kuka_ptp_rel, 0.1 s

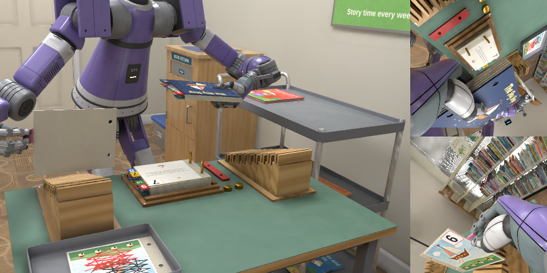R joints 25 42 50 65 104 -94 7, 391 -497 241, 24 96 -17, 96 -26 -8, 0, tips 15 41 124, 24 52 125, 4 55 125, -13 49 122. L joints 39 54 -23 112 122 -74 107, 365 93 268, -18 -94 27, 5 27 96, 12, tips 15 -35 124, 21 -62 125, 4 -62 124, -13 -60 122. Torso joints 457. Base. Camera 1293 -787 538, -70 64 -31, 66 75 4

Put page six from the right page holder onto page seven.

R: PTP_REL {A1 -2.04, A2 -0.12, A3 -0.33, A4 3.97, A5 -0.70, A6 0.28, A7 6.13}
L: PTP_REL {A1 0.06, A2 -0.05, A3 -0.05, A4 -0.03, A5 -0.04, A6 -0.01, A7 0.04}
L: GRIP(0.0)
L: SET_thumb({thumb_x 1.0, thumb_y -0.1, thumb_z 0.0})
